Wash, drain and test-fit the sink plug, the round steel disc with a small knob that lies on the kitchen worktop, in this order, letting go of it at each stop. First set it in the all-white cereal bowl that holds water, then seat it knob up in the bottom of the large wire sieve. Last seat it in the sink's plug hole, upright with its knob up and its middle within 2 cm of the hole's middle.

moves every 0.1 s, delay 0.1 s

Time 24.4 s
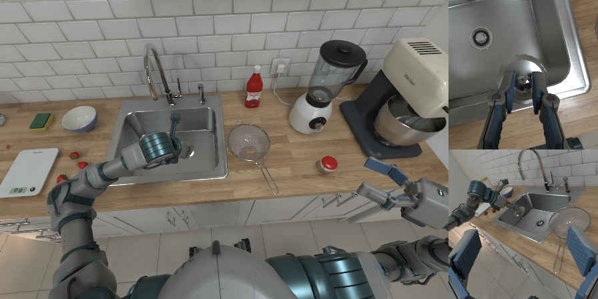C558 R576594297421514560561535571096e632663260 L467650348511584553598500481019e392639296

hold
hold
L511491501499503501500e510490510
L523485505499506503500e517477518
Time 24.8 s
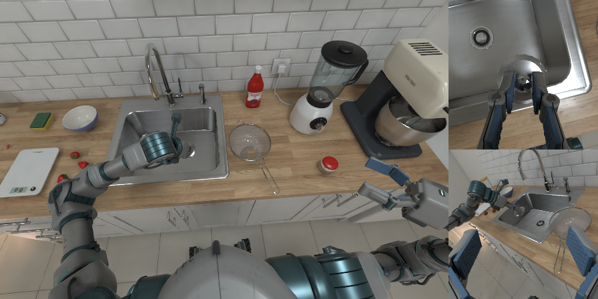C557 R577594297421514560561535571096e633664260 L468650348511584553598500481019e394638297

L538487510499508504500e528478524
L548493515498509503500e540486526
L551496517498508503500
L551497517499507503500
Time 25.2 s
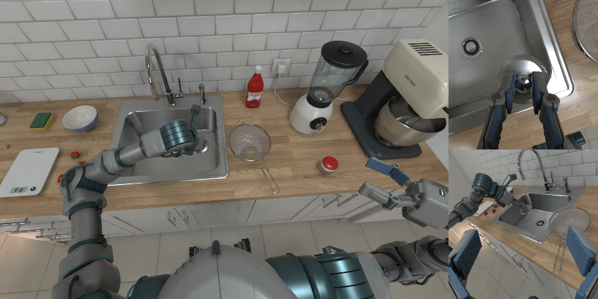C557 R578594297421514560561535571096e633664260 L484646353512586549595504470019e407630307

L551498516500508502500
L551499516500508502500
L551500516499508502500
L551501516499507502500
